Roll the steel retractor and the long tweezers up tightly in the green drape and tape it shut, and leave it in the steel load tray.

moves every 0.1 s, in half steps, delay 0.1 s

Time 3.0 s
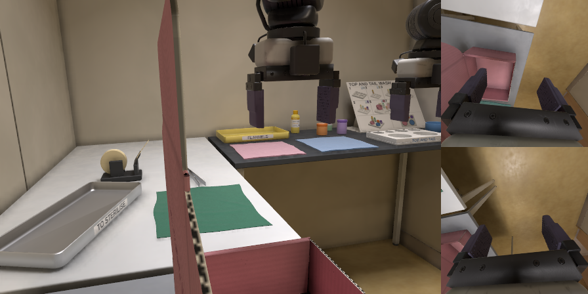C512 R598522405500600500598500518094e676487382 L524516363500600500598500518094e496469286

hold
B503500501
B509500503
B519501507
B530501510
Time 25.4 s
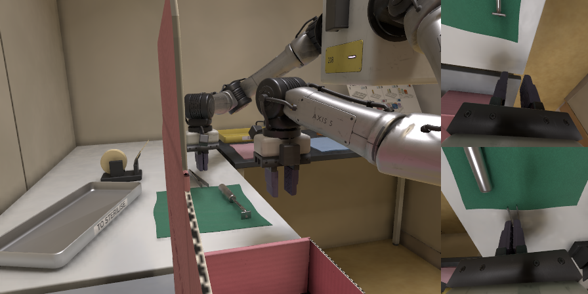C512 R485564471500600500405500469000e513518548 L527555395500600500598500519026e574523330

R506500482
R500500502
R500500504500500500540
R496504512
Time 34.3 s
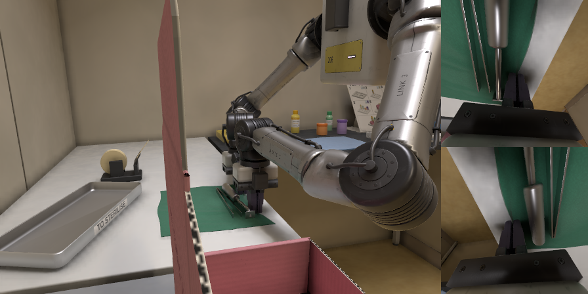C512 R511577458500600500402500481002e520531539 L517577426499600500598501519002e556537354

hold
R500490500 L502492500
R492474498 L498478498
R478460494500496500500 L492466496500496498500
R466458492500492498500 L486464496500492496500
R466470492502492490500 L486476498504490486500
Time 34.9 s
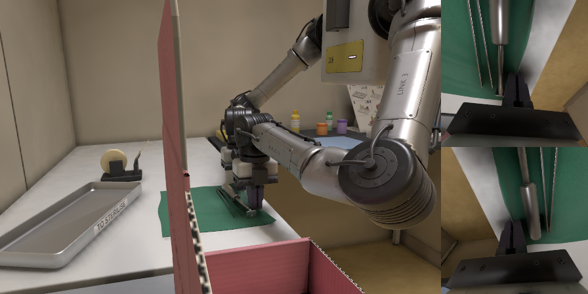C512 R510572457500600500402500480002e518529538 L517573426500600500598500520002e554536354

R472488494504494480500 L488492498506492476500e478488502
R474502494506494474500 L486502496506494472500e470478498
R476508492506494472500 L484502494506496474500e474482500
R478510494506496474500 L484502494506498478500e484490504
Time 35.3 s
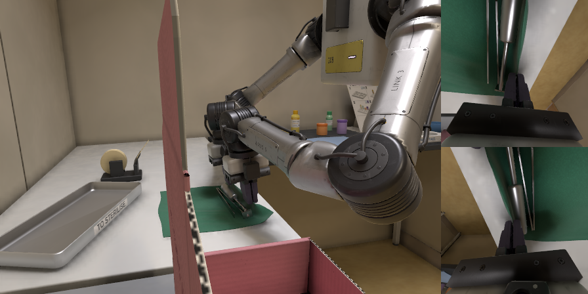C512 R504569456512599503404512475002e514526534 L514570425513599504596486526002e550534354

R486510496504498482511 L490502498504498484511
R494506500502500490500 L496502500
hold
hold
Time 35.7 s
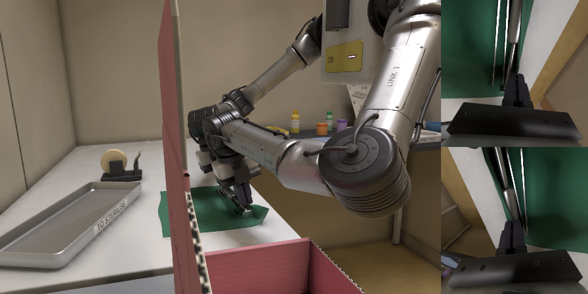C512 R500571455525597507407526474002e513525529 L512571425525597507593474526002e547533355

hold
hold
hold
hold
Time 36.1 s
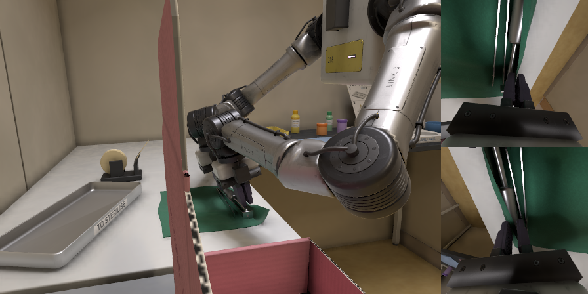C512 R500571455525596507407526474013e513525530 L512571425524597507593475526009e547533355

hold
hold
hold
R486498496 L486498496
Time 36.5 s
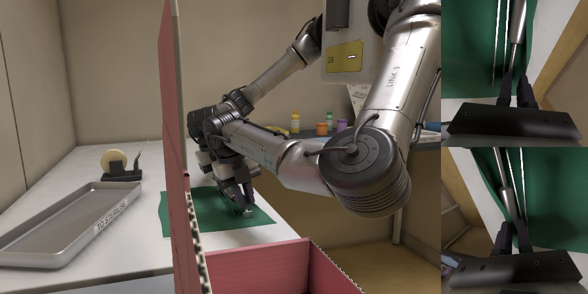C512 R500571455525597507407526474013e513525530 L512571425524597507593475526013e547533355

R472494492500500502500 L474494494
R464480490498500508500 L466484492498500506500
R462468491496500516513 L466474490496502514513e478476490
R444466493494502522500 L454468481496502520500e474466482
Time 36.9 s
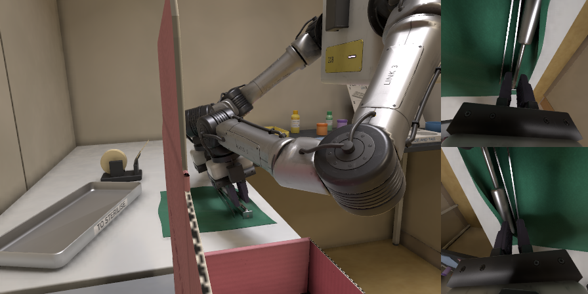C512 R496569453523597507407524474013e511523528 L507569423523597506593476527013e545531355

R418474493494506524500 L436468469496504522500e476466482
R394484495496508522500 L417478457496506518500
R386494496496508518500 L409492451496506516500
R390508495496508514500 L405500447496506514500
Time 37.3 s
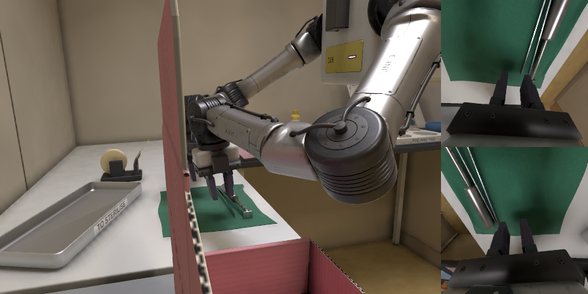C512 R480564452508600502403509477026e507518527 L495563418510599503596490524026e540525352

R400520493498506512500 L407502449498506512500
R424526491 L409510455498506510500
R450522493500502504500 L416520465498504508500
R476514498 L436524479
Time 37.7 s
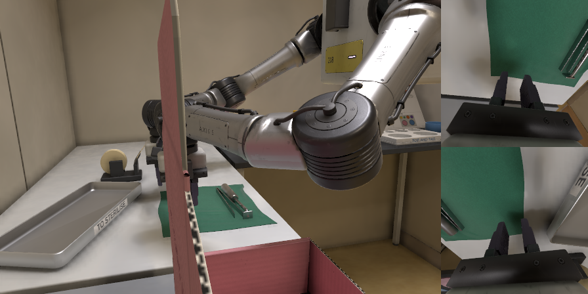C512 R460566450501600500402501480026e505513518 L476564407502600500598498520026e536520352

L458524489
L478514496
hold
L500500500
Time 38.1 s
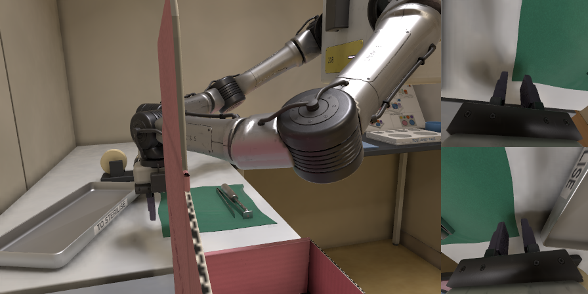C512 R457568450500600500402500481026e505513516 L466568404500600500598500520026e532519356

hold
hold
hold
R516494500500500502474 L512496506500500502474
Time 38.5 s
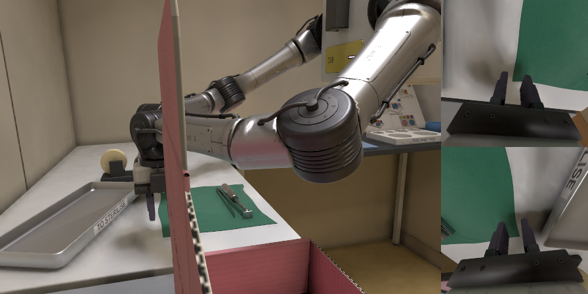C512 R457568450500600500402500481026e505513516 L466568404500600500598500520026e532519356

R538488501498500506500 L528490512500500504500
R568484505498500510500 L552486521498500508500
R590486509498500512500e515518564 L570484529498500510500
R604490513498500514500 L584490535498502512500
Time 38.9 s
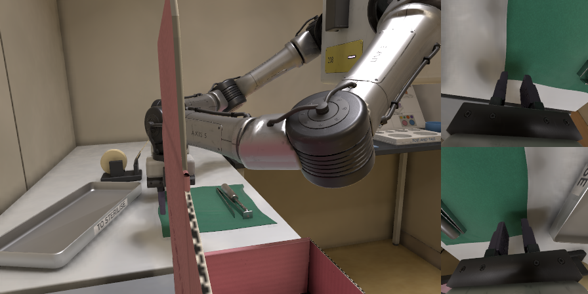C512 R467566451494600499402494481026e506515522 L473566407496600499598505520024e535520353

R608496519498500516500 L588494537498500514500
R610502521496500518500 L592500537498500514500
R610504521496498518500 L592502537498500514500
R604508519498500514500 L592502537498500514500
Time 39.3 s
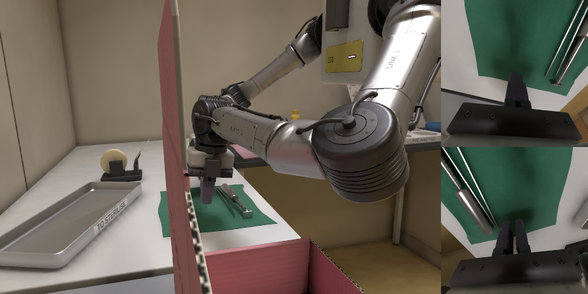C512 R489565455482598496403482481005e511521535 L491565415485599497597515519000e543524349

R592512517498500512500 L588502535498500514500
R570520513 L582508531498500512500
R548524509500500502500 L572514527498500510500
R524516502 L554520519
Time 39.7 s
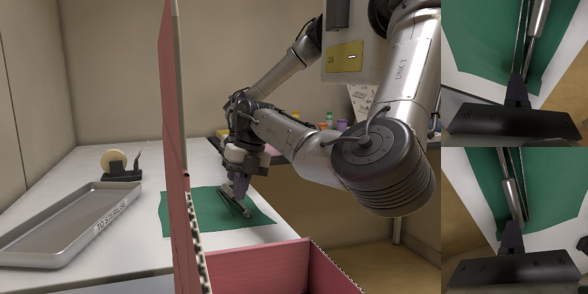C512 R506568458475597495405474482000e517527542 L509566422476597495595525519000e550529348

R508506500 L536520510
L516514502
hold
L500500500
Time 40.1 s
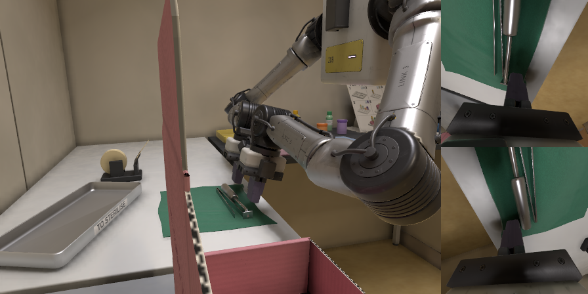C512 R508569458475597495405475482000e519528542 L515569424474597495595526519000e554532349

hold
L500500500
R498510500 L496510500
R496520500 L494520498
R496526500 L496524498
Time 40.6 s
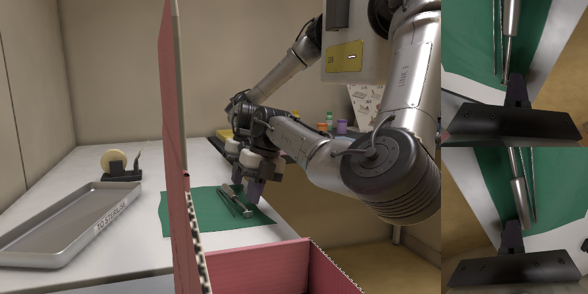C512 R507570458475597495405475482000e519528542 L515570424474597495595526519000e554532349

R496524498 L498524498
R498522498 L498524500
R500520500500500500513 L498522500500500500513
R500512502
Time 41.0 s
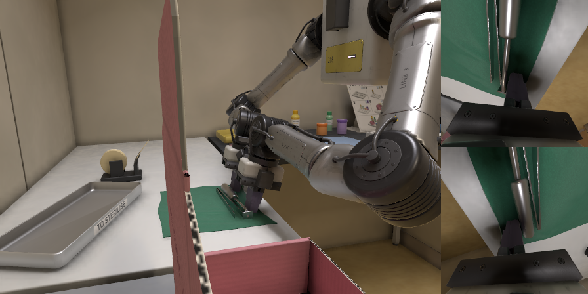C512 R507575458475597495405475482000e520530542 L514575423474597495595526519000e555533349

L500504500
hold
hold
hold
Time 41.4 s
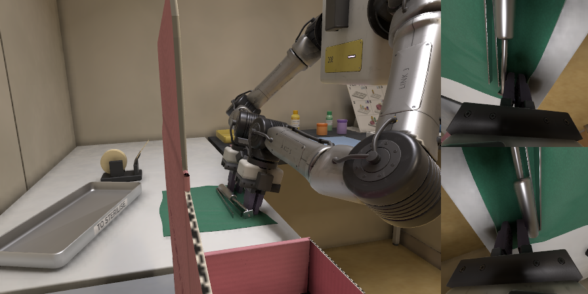C512 R506576458475597495405474482013e520530542 L514576423474597495595526519010e555533349

hold
hold
L504502500
R506490502502500496500 L506490502500500496500
R508478502502500492513 L508478502500500492513
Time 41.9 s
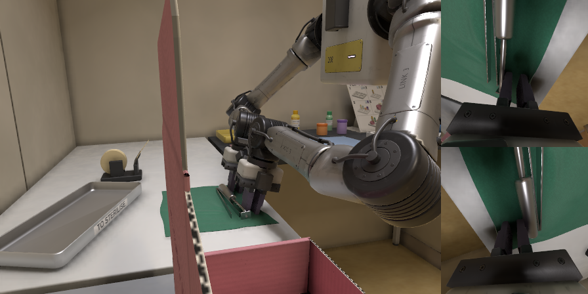C512 R506576458475597495405474482013e520530542 L514576423474597495595526519013e555533349

R512472504502500488500 L512472500502500486500
R516474506502500482500 L516474500504500482500
R526482510504500476500 L524484500504500476500
R530490514504500474500 L530490500504500474500
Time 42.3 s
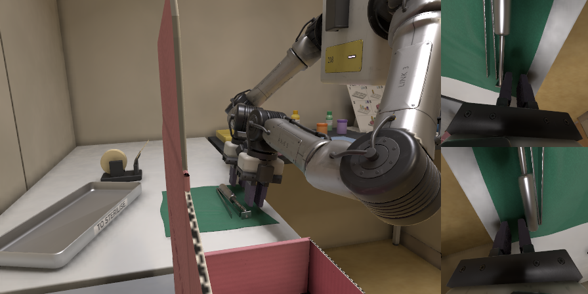C512 R509571459483599497403483481021e519529542 L516571424483598497597517519016e554532349

R526496514504500478500 L524496500504500478500
R518498508504500484500 L518498500504500484500
R510500504502500490500
L504498498500500496500
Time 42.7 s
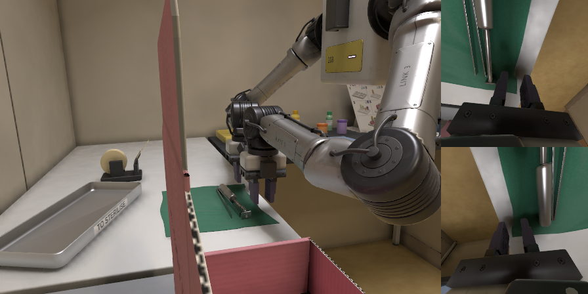C512 R514570462498600500402498481026e520529543 L521570424498600500598502519026e554532349

hold
R500500500
R500502500 L498502500
R500510500 L500512500
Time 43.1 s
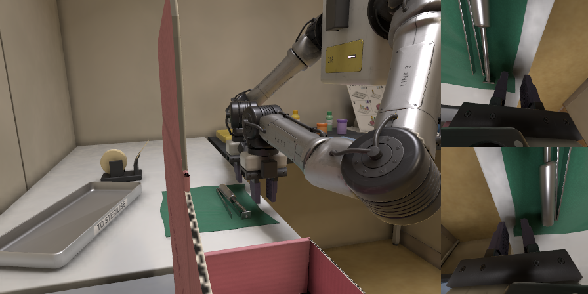C512 R514570462500600500402500481026e520529543 L522569424500600500598500519026e554532349

R500522500 L502522500
R500528500 L502528500
R500528500 L502528500
R500524500 L500524500
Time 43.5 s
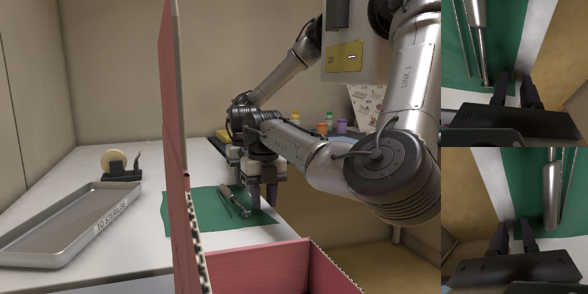C512 R515573462501600500402501481026e521530543 L522573424500600500598500519026e555533349

R500520500 L500520500
R500512500 L500512502
L500506500
hold
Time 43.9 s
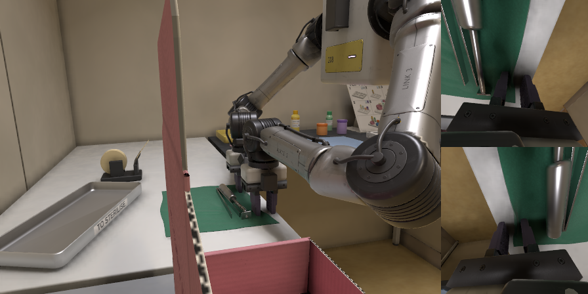C512 R514577462500600500402500481025e522531543 L522577424500600500598500519026e556534349

R502506502500500500475 L502506500500500500474
hold
hold
hold
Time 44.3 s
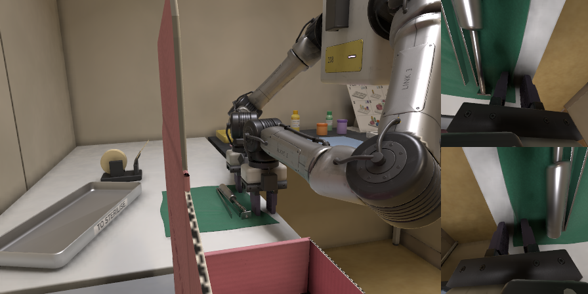C512 R514577462500600500402500481025e522531543 L522577424499600500598501519025e556534349

hold
hold
hold
hold
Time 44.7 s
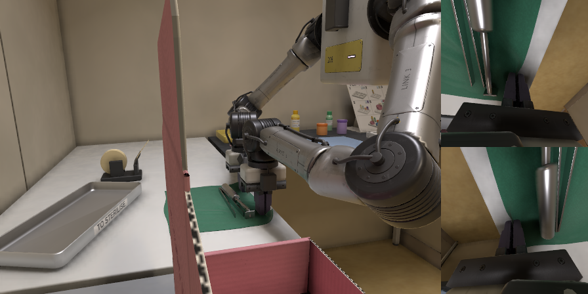C512 R514577462499600500402499481002e522531543 L521577424499600500598501519002e556534349

hold
hold
R500492500 L502494500
R494478498 L496482498
R482468494500498500500 L486470496500498500500
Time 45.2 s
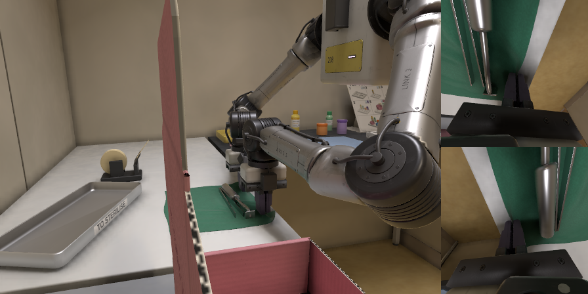C512 R514576462500600500402500481002e522531543 L522576424500600500598500519002e556534349

R468464490500494500500 L474466492500494500500
R458470487500494498500 L470474492500492496500
R456480487502494496500 L472486492502492490500
R460492489504492488500 L478496496504492484500
